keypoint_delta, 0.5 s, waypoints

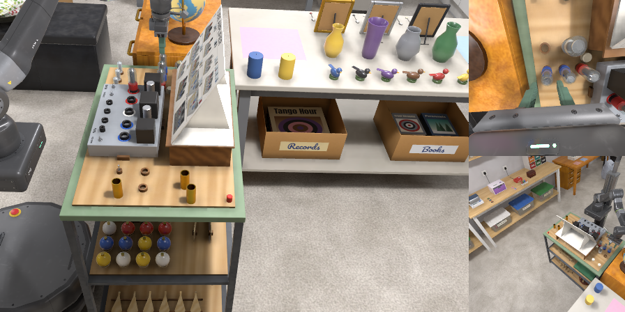R -213 935 1606, 0 100 0, 5 0 -100, 40. Base. Camera 1068, 5 68 73, 100 -7 0

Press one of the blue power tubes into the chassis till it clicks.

R499546500501501501501501501 B500500500
